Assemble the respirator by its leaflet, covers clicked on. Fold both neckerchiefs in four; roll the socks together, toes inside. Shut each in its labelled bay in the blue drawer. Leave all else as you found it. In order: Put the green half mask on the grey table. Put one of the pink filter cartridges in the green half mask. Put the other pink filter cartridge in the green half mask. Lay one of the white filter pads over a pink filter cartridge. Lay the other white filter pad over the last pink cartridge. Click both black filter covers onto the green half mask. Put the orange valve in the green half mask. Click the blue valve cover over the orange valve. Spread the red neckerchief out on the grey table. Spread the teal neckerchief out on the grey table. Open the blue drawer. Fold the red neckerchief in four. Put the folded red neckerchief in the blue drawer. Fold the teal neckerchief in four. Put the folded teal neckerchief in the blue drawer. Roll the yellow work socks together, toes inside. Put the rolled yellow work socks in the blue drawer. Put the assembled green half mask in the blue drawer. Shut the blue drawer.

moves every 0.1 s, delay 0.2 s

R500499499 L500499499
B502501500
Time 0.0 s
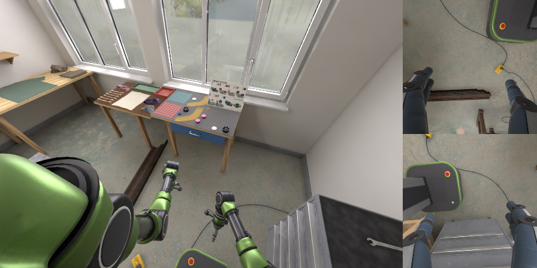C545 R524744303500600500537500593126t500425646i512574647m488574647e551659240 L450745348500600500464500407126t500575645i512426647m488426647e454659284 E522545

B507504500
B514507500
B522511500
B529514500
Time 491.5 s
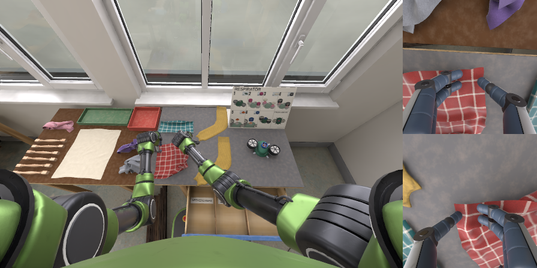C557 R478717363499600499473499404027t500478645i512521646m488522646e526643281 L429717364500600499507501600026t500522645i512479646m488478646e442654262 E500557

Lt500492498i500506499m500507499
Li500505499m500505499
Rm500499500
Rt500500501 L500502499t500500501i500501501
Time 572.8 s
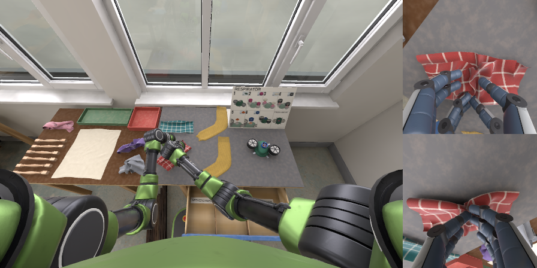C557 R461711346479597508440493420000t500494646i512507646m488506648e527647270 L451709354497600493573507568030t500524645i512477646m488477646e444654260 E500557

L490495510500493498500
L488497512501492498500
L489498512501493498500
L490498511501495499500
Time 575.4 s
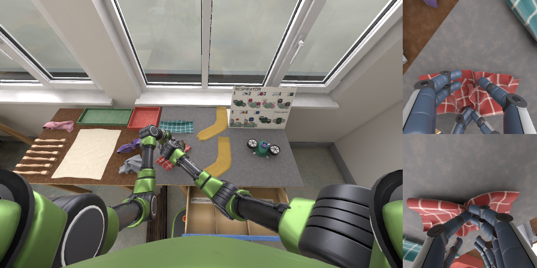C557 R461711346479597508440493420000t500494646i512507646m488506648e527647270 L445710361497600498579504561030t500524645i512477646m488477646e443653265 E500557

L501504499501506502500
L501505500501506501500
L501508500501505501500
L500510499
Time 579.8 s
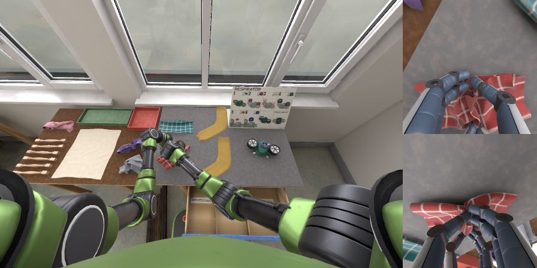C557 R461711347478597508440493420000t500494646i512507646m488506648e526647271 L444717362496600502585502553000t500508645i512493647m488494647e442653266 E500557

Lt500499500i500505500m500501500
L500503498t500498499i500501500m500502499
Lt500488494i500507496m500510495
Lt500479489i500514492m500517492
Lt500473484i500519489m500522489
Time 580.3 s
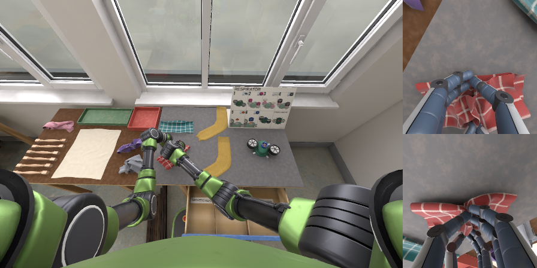C557 R461711347478597508440493420000t500494646i512507646m488506648e526647271 L444717362496600502585502553000t500507646i512497646m488494647e442653266 E500557

hold
Lt500475484
hold
L501503498i500514492
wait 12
R500498499 L501500498
R500496499 L501497498
R501493499 L501493498
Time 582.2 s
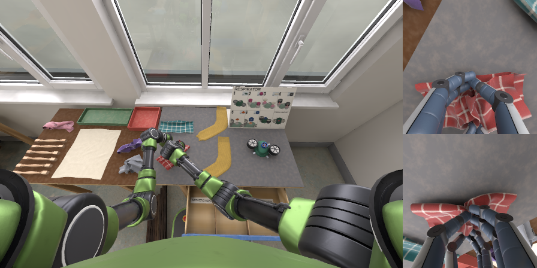C557 R461711347478597508440493420000t500494646i512507646m488506648e526647271 L444717362496600502585503553000t500505645i512501644m488494646e442653266 E500557

R501492499 L501488498
R501491499500500499500 L501485499501499500500
R501490499500500498500 L500484499500498500500
R500489499499500498500 L500483500m500522489
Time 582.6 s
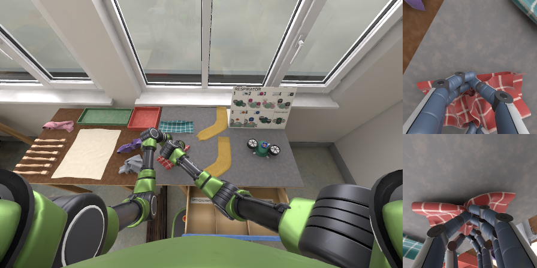C557 R461709348479597508440493420000t500494646i512507646m488506648e526647271 L444715363496600502585503553000t500505645i512501644m488494647e442653266 E500557

R500489500499500497500 L500483500499497499500
R500489500 L501483500
R501489499500500497500 L501484499499497499500t500476485
R501490499 L501484499499497499500
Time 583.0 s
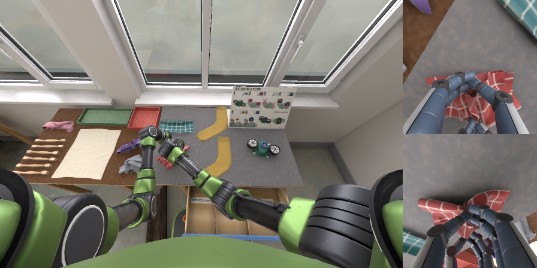C557 R461705346481598507440494420000t500494646i512507646m488506648e525646271 L444709362496600501583502556000t500505645i512501644m488494647e442653265 E500557

R501490499499500497500 L500484499499496499500
R501491499 L500485500499496499500
R501491500499500498500 L500486500499496499500
R501493500500500498500 L500489500
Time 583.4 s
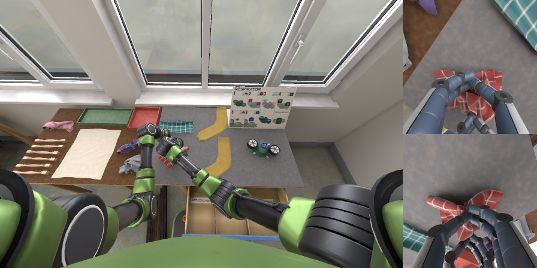C557 R461702346484599506440495420000t500494646i512507646m488506648e524646272 L444704361498600500581502559000t500505645i512501644m488494647e442653265 E500557

R501494499 L501491499500497500500
R500496499500500499500 L501494499500498500500
hold
hold
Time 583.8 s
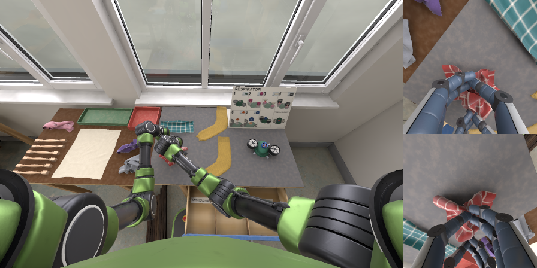C557 R461700348486599506439496420000t500494646i512507646m488506648e523645273 L444701363499600499579502561000t500504645i512501644m488494647e442653267 E500557

hold
hold
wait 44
R501496499 L501496499
R502493499 L500493499
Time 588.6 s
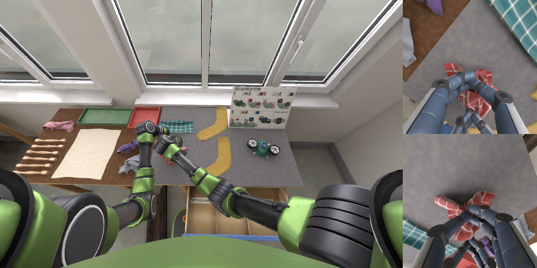C557 R461700346487599506440496420000t500494646i512507646m488506648e523645272 L444700362499600499578502562000t500504644i512501644m488494647e442653266 E500557

R502490498 L500489500
R502488498 L500486500
R501485498 L500484500
R501484498 L500483500
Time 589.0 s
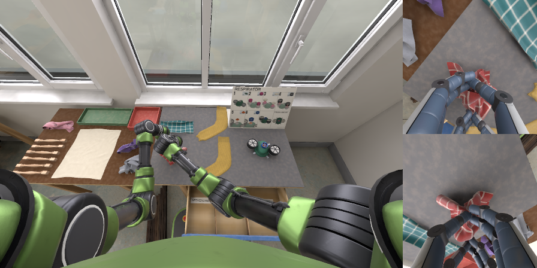C557 R461697346487599506440496420000t500494646i512507646m488506648e523645272 L444697362499600499578502562000t500504644i512501644m488494647e442653266 E500557

R502483498 L500483500
R502483499 L500483499
R502484499 L500483500
R502484499 L500482500
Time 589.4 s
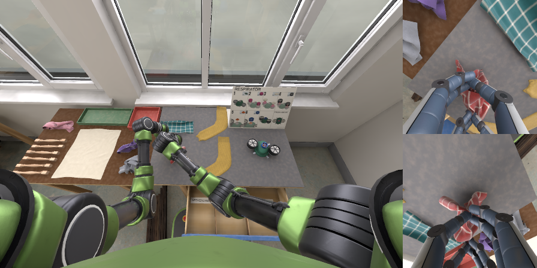C557 R461692346486599506440496420000t500494646i512507646m488506648e523645272 L444692362499600499578502562000t500504644i512501644m488494647e442653267 E500557

R502485498 L500484500
R502486498 L500485500
R501489498 L500488500
R501491499 L501491500
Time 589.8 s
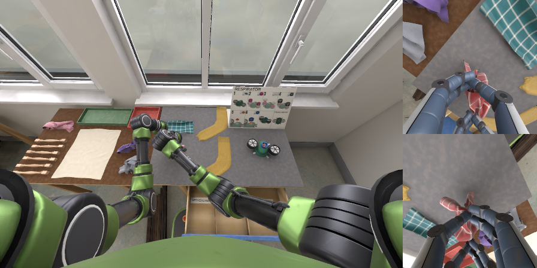C557 R462687346487599506440496420000t500494646i512507646m488506648e523645272 L444687362499600499578502562000t500504644i512501644m488494647e442652269 E500557

L501494499
hold
hold
hold
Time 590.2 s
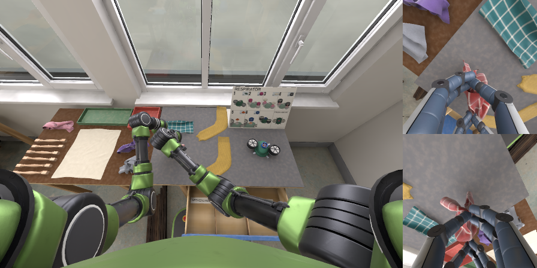C557 R462685346487599506440496420000t500494646i512507646m488506648e523645273 L443685362499600499578502562000t500504644i512501644m488494647e442652269 E500557

hold
hold
hold
hold
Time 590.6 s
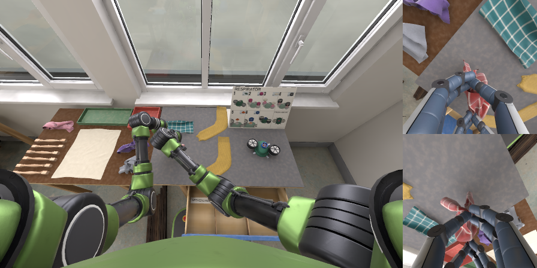C557 R462685346487599506440496420000t500494646i512507646m488506648e523645273 L444685362499600499578502562000t500504644i512501644m488494647e442652269 E500557

hold
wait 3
R502499499500497500500 L500499498500498500500
R503499499501495501500 L499499496501495500500
R504499499501492501500 L499499494501492501500
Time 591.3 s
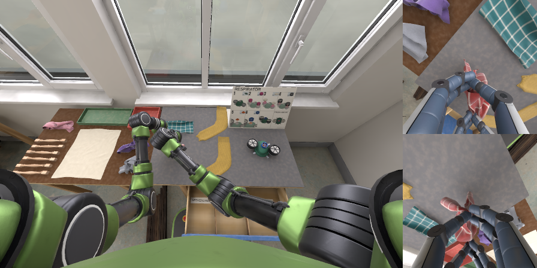C557 R462685346487599505440496420000t500494646i512507646m488506648e523645273 L443685362499600499578502562000t500504644i512501644m488494647e442652269 E500557

R504499499501490502500 L498499492501490501500
R504499500501488502500 L498499491501489501500
R505499500501488502500 L498499490501488501500
R505499500502487502500 L498499490501488501500
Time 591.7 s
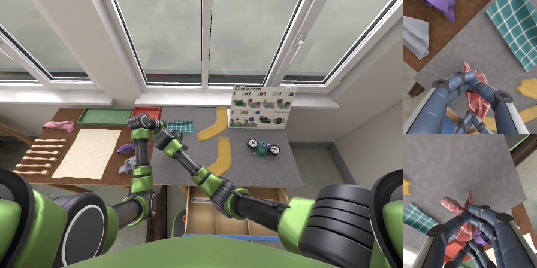C557 R463685346484599505450496414000t500494646i512507646m488506648e526646271 L443684360498600500571501570000t500504644i512501644m488494647e442653266 E500557

R504499500502487502500 L499498490501488501500
R504499501502487502500 L499499490501488502500
R504500501502487502500 L499499490501487502500
R504499501502487502500 L499500490501487501500
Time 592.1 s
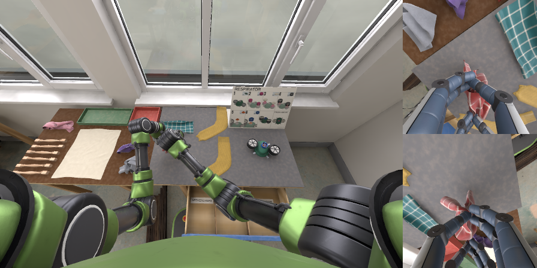C557 R464685346482598504463497407000t500494646i512507646m488506648e529648269 L442684357497600501560501580000t500504644i512501644m488494647e443654261 E500557

R503500500501487502500 L499499489501487501500
R503499501501487502500 L499499489501488501500
R503499501501487502500 L499499489501488501500
R503499501502487502500 L500499490501488501500
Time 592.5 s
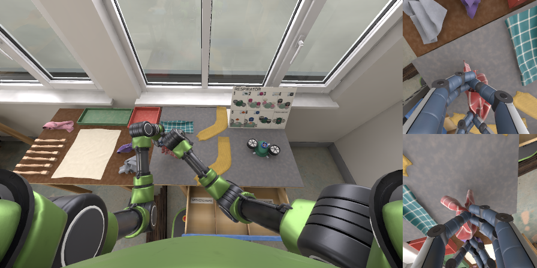C557 R464685347479598502478498402000t500494646i512507646m488506648e532649268 L441684354496600501547501588000t500504644i512501644m488494647e444655256 E500557

R502499501502487502500 L500499490501487501500
R502499501502488502500 L500499490501488501500
R502499501501490502500 L500499491501490501500
R501499501501492501500 L500500492501492501500
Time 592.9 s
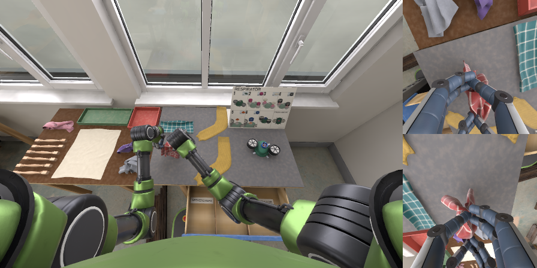C557 R465684347477597501493499400000t500494646i512507646m488506648e534650268 L441684351495600501534500594000t500504644i512501644m488494647e444655251 E500557

R501499500501494501500 L501499494501494501500
L501499496501496501500
hold
R501500499500499500500
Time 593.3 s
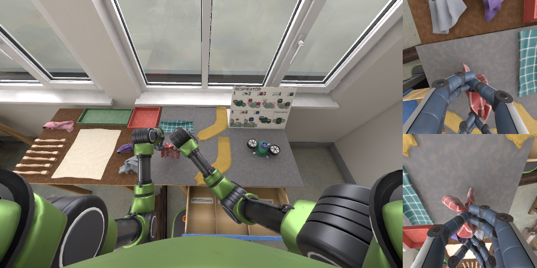C557 R465684348476597500501500400000t500494646i512507646m488506648e535650267 L440684349493600502526500596000t500504644i512501644m488494647e445655249 E500557

hold
hold
hold
hold
hold
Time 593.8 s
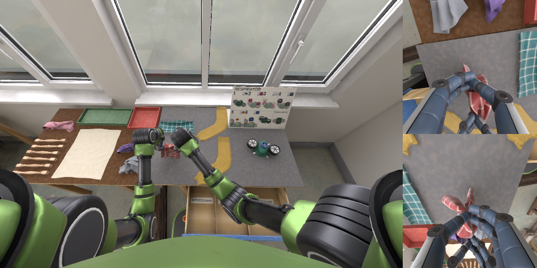C557 R465685348476597500502500400000t500494646i512507646m488506648e535650267 L441684349493600502526500597000t500504644i512501644m488494647e445655248 E500557

hold
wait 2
R501499503 L501500503
R500500508 L502501507
R500501513501500500500 L502501512501499499500
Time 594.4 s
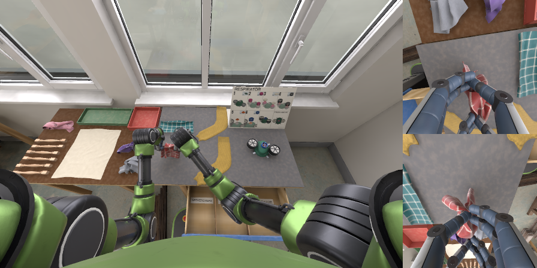C557 R465685348476597500502500400000t500494646i512507646m488506648e535650268 L441684349493600502526500597000t500504644i512501644m488494647e445655249 E500557

R501501516502500500500 L501501515
R501502518 L501501518502500499500
R501502519502500500500 L501502520
R501501520502500501500 L501502520502500500500
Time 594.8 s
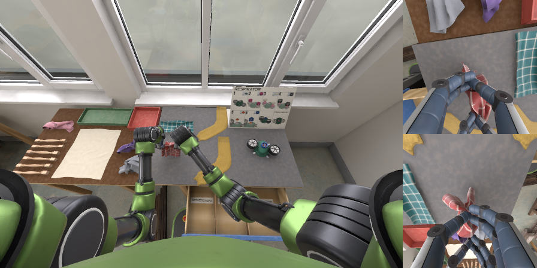C557 R465685353476597501502501400000t500494646i512507646m488506648e533649271 L441685353494600503525499597000t500504644i512501644m488494647e444655253 E500557

R501502519503500501500 L501502519502500500500
R502506516 L501506516502500500500
R501510511502500500500 L501510512503500499500
R501513504502500500500 L501513504
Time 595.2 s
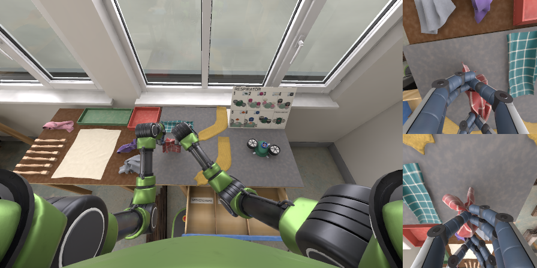C557 R465686359475597503502503400000t500494646i512507646m488506648e532648274 L441686360494600505525497597000t500504644i512501644m488494647e444654258 E500557

R501514498502500500500 L500514497
R501514490503500500500 L500513490502500500500
R501512485 L500512485502500500500
R500510481503500500500 L501510482503500500500
